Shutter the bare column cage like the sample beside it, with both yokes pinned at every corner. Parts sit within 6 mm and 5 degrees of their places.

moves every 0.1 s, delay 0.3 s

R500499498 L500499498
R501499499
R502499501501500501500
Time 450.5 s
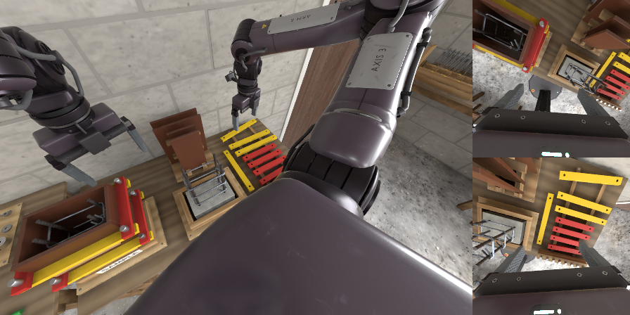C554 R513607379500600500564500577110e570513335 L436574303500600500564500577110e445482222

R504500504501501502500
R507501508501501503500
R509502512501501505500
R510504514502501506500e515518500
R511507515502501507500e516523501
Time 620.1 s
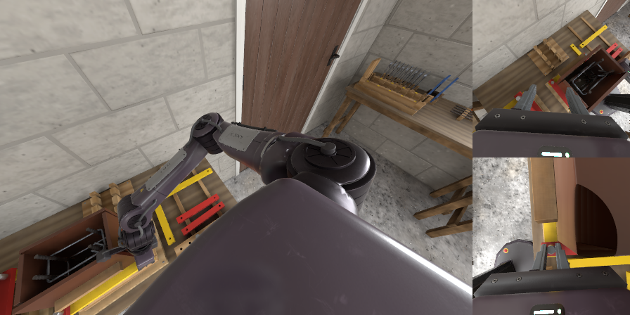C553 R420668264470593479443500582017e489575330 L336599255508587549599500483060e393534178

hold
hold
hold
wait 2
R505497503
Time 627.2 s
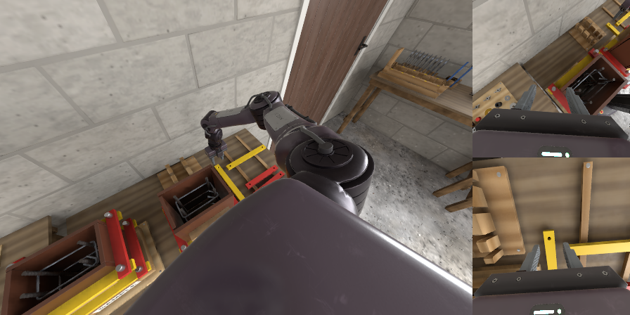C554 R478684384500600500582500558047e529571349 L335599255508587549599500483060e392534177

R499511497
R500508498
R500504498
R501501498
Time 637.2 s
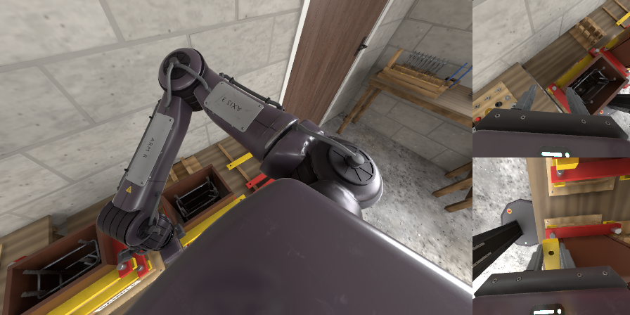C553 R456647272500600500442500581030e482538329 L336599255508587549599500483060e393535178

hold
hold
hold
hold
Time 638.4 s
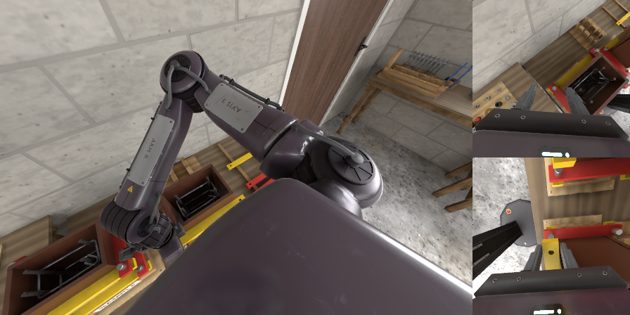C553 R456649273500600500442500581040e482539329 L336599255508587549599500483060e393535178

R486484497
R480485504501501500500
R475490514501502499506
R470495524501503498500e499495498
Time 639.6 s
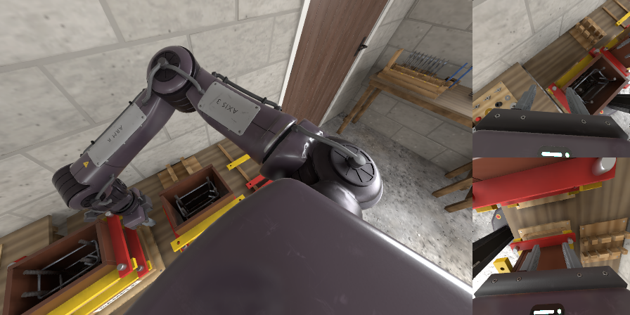C553 R427644297507600504451500587046e479536324 L336599255508587549599500483060e393535177

R496519555502503497500e492537488
R509521554502501498500e498533496
R521522551502500498500e505528504
R532521548e512519517
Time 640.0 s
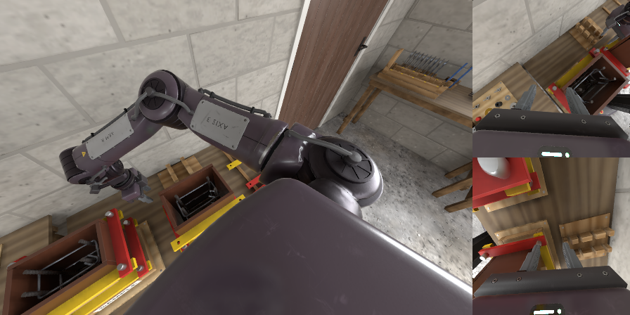C553 R416650320513599506457500590046e474545318 L336599255508587549599500483060e393534177

R541521542501499499500e520514527
R545519539502498499500e525510529
R547520535501497498500e527511527
R548518532501497499500e530510527
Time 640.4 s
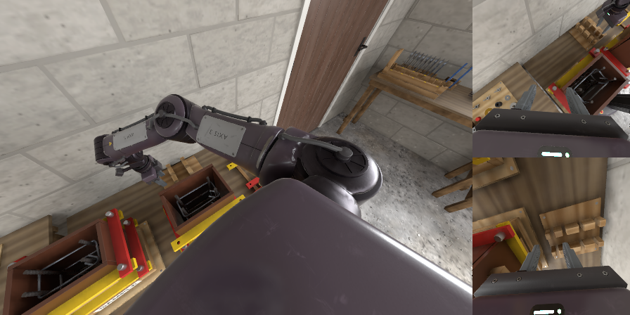C553 R424661342517598508457500590046e477556322 L336600255508587549599500483060e394535177

R550518530501497499500
R551517529501497499500 L502498500
R552519527501496498500
R552517526501496499500e533511517
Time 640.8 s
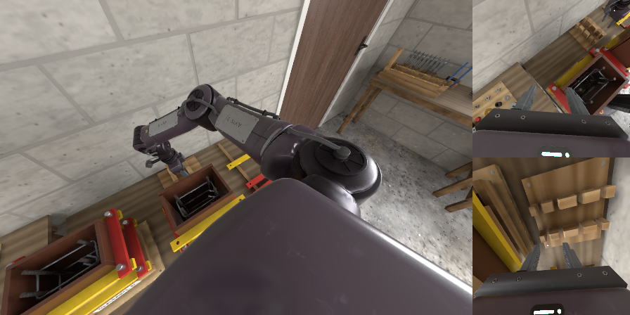C554 R443669358519598510454500589046e490559336 L336599255508587549599500483060e393534177

R553517525501496499500
R554518524501496499500e537514512
R551517523501496499500e535515508
R548515520501496499500
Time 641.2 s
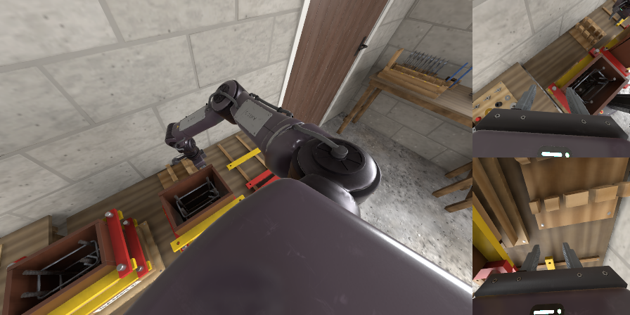C554 R465677370520597513449500586046e506562345 L336599255508587549599500483060e393535177

R538511516501497499500
R526508509500498499500
R516504506500498500500e509506500
R510502504501499500500e508506499
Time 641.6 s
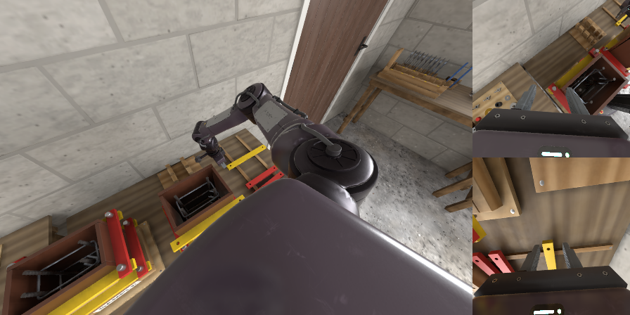C554 R487685381521597515444499583046e522566350 L336599255508587549599500483060e393535177

R508501502
hold
hold
hold
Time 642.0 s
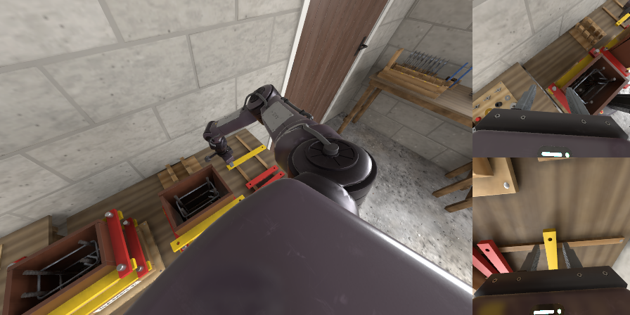C554 R495688384522596516441499581046e528568350 L336599255508587549599500483060e393535177

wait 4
R500499498
hold
hold
hold
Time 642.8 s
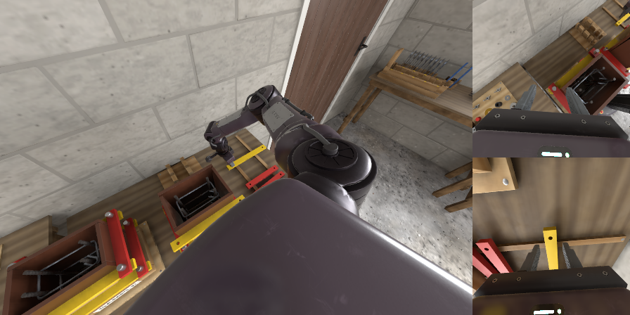C554 R496688384522596517442499581046e528568350 L336599255508587549599500483060e393535177

R500509499
R499518498
R500519497
R500516499
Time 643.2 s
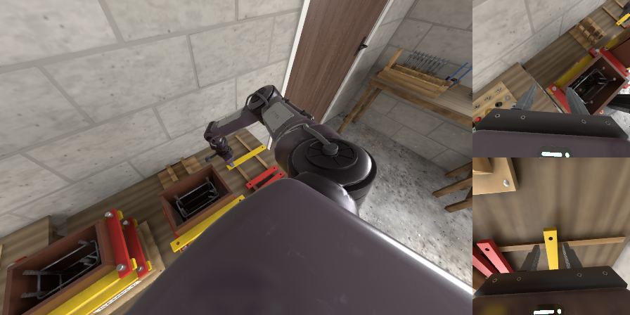C554 R496688384522596517442499581046e528568350 L336599255508587549599500483060e393535177

R501513499
R501509499500500500460
R501504499500500500460
R501501499500500500460
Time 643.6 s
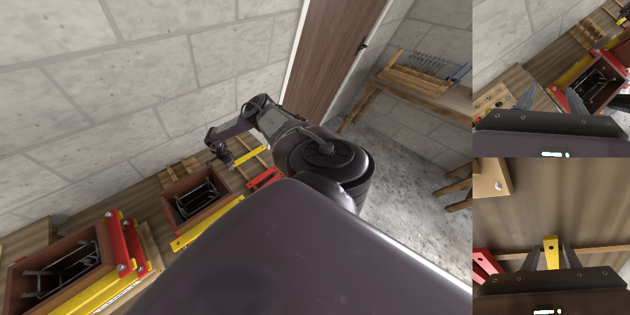C554 R496696384522596516442499581046e524573348 L336599255508587549599500483060e393535177

hold
R501499500500500500464
hold
R501497500
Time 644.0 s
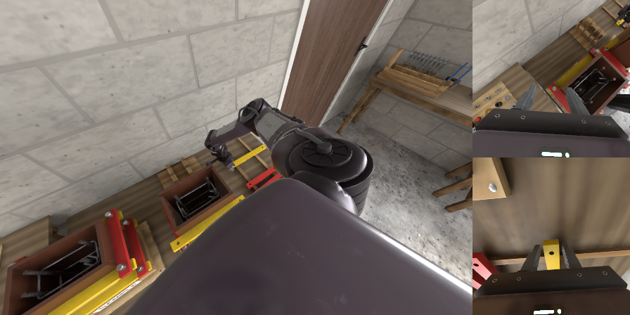C554 R495699383522596516442500581036e523576347 L336599255508587549599500483060e393535177

R501487499
R498475498
R482468493
R466467488
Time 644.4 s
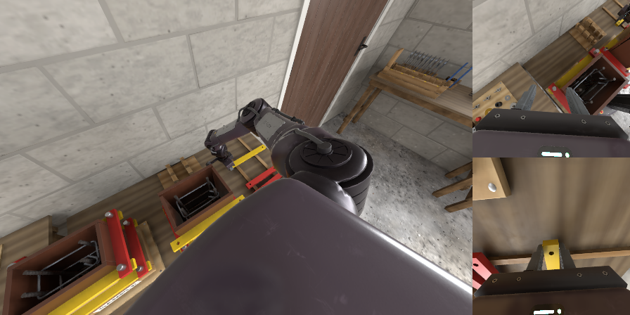C554 R495699383522596516442500581030e523576347 L336599255508587549599500483060e393535177

R455469484500499500500
R451471481e465491494
R451472479500499499500
R452472477
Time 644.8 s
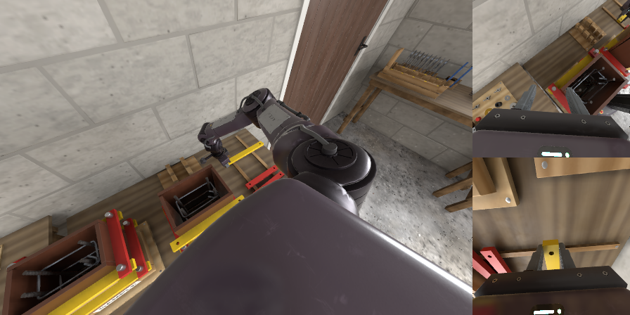C554 R487687381522596516442499581030e523569349 L336599255508587549599500483060e392535177

R453473474
R454473473500499500500
R456472472
R457472470e462492477
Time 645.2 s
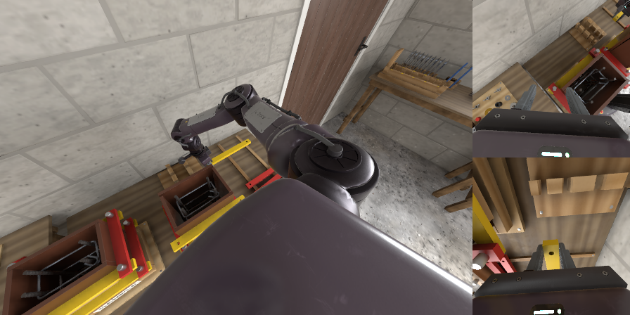C554 R466674372522596516441500580030e510565346 L336599255508587549599500483060e393535177

R459473466e460485473
R462473463e458478469
R467473459e464477469
R474475455e471480471
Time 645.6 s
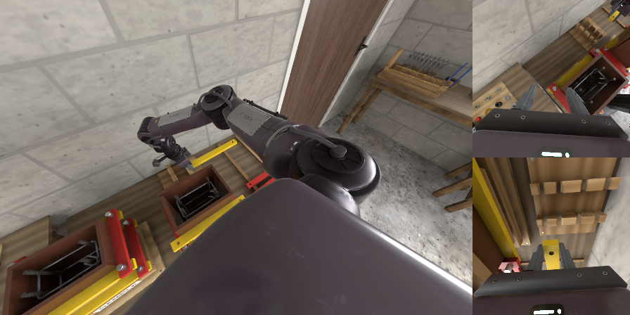C554 R445662360522596516440500580030e495561339 L336599255508587549599500483060e393535177

R483481453e477485476
R491486454500501500500e483487479 Le499500507
R497490461e487487483
R500492469e491491487
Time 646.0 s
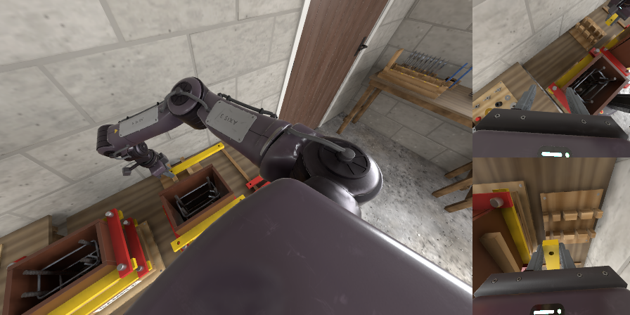C553 R430651342522596516440500580030e481551328 L336599255508587549599500483060e394535177

R502495473e493497490
R503495474e493495489
R503496477500501499500e493493489
R504497482e494497490
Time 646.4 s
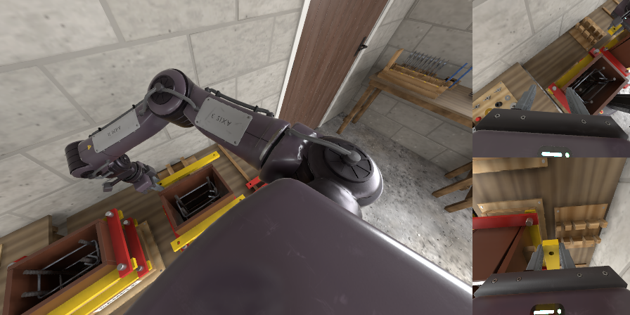C553 R426646325522596516441500581030e476544322 L336599255508587549599500483060e393534177

R503497487e495500492
R502498492e497502496
R503499496e498502497
R503500499e498502497
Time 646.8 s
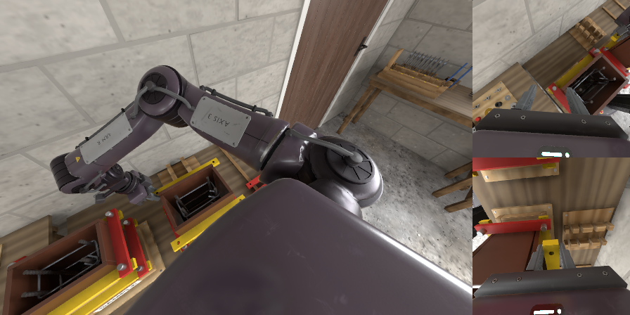C553 R427645315522596516442500581030e474541319 L336599255508587549599500483060e393534177

Re498501496
hold
hold
hold
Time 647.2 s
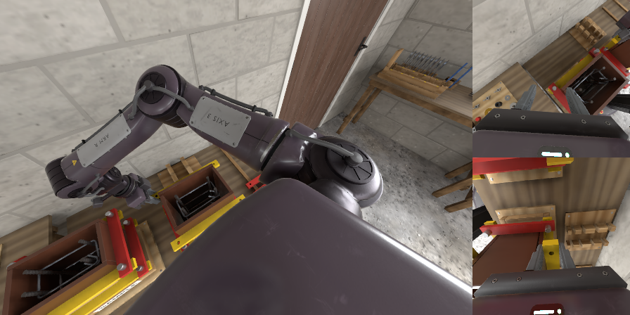C553 R427645312522596516441500581030e474541318 L336599255508587549599500483060e393534177

hold
R503499501
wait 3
R504501498
R505503497
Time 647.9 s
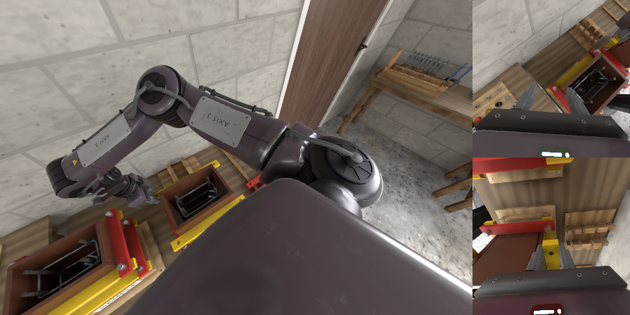C553 R427645312523596516441500581030e474541318 L336599255508587549599500483060e393534177

R506504496500501501500
R505503496
R504503497
R503503498
R503502499
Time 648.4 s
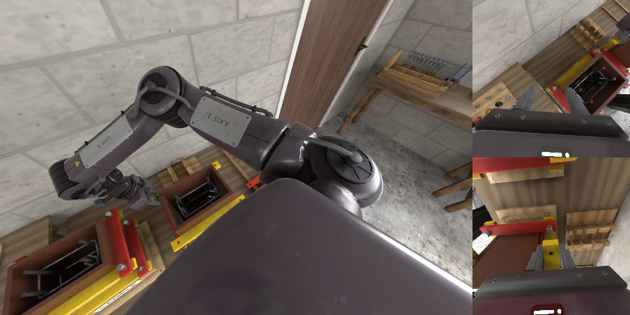C553 R428646311522596516442500581030e475542319 L336599255508587549599500483060e393534177

hold
hold
hold
hold
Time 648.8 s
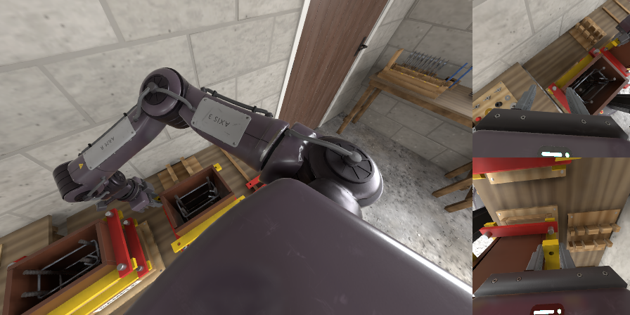C553 R429648310522596516442500581030e475543320 L336599255508587549599500483060e393534177

R502499500500500500510
hold
hold
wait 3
R499495499
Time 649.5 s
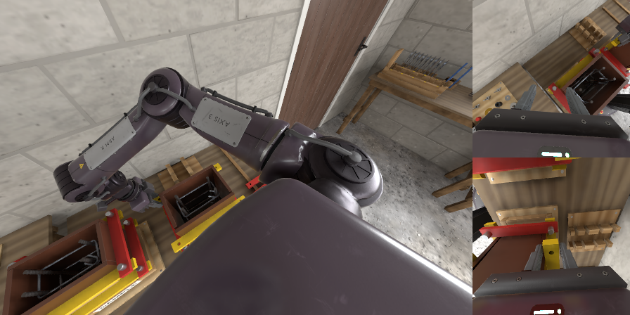C553 R429648310522596515442500581040e475543320 L336599255508587549599500483060e393534177

R493486496
R491481502500500501500
R494484517499501502500
R500490531498502502500
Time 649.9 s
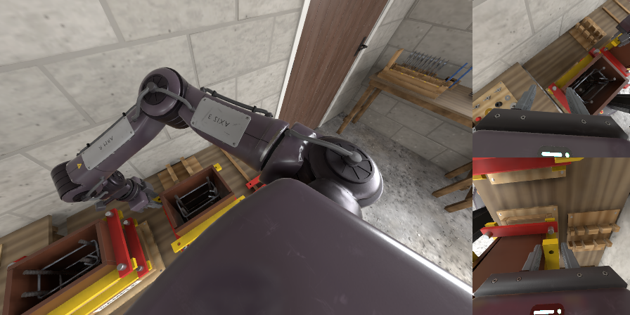C553 R428646310522596516442500582040e474543319 L336599255508587549599500483060e393534177

R505495539498502503500
R509499543498502503506e514496518
R512501546498502503500
R516503549498502504500
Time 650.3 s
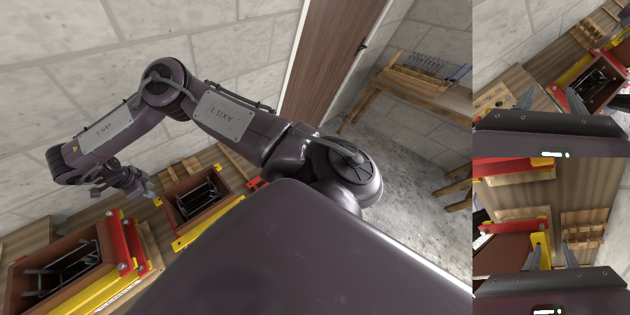C553 R425641319520597514444500583040e476539322 L336599255508587549599500483060e393534178

R520506552498502505500
R526509552497502505500
R532511549497501505500e534510527
R537513544497501505500e538512526
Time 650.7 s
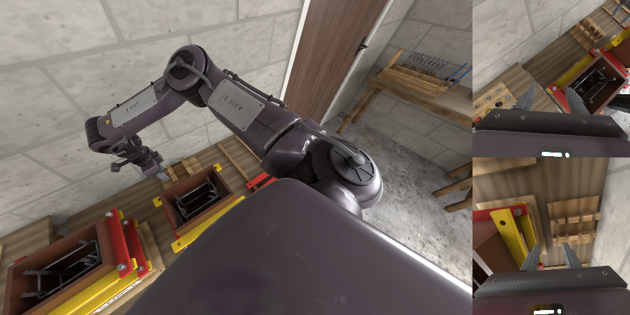C553 R431642340515598510446500584046e485538332 L336599255508587549599500483060e393534177

R541515539497501505500e543516525
R545517535497500505500
R548518531497500505500
R550518525497499505500
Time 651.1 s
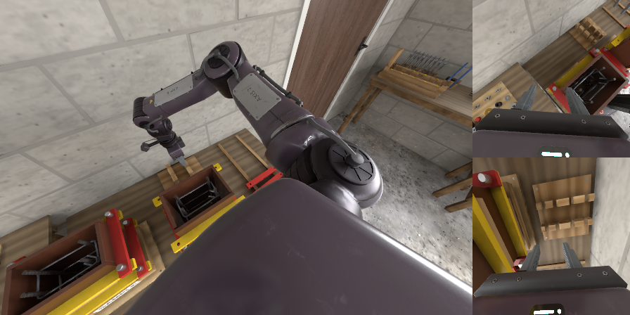C554 R444647360508600505448500585046e502540344 L336599255508587549599500483060e393534177

R551518522497499505500e548513509 Le499499506
R553519518497499505500
R555519514497499505500
R555519511497499505500e547512498
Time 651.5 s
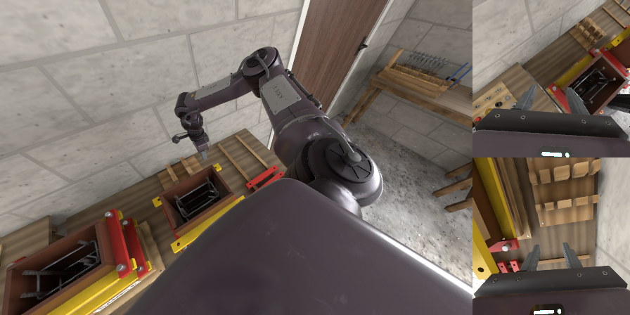C554 R465655373500600500447500585046e523545352 L336599255508587549599500483060e393534177

R556518509497499505500e545512496 Le498502506
R556517506497499505500e540508492
R556517504497499505500e535505490
R557519502497499505500e533508489
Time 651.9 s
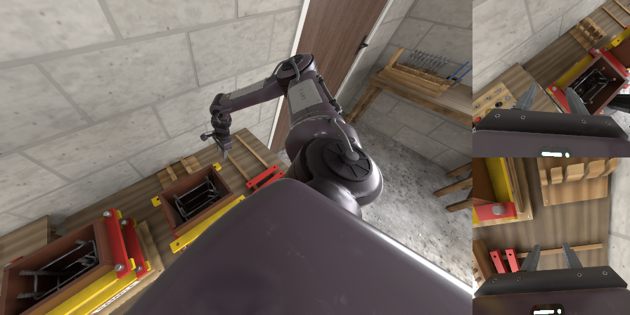C554 R489662379492600495446500584046e545548353 L336597255508587549599500483060e393532177

R556517501497499505500
R556517500497499505500
R556517499497499505500
R557516499497499504500
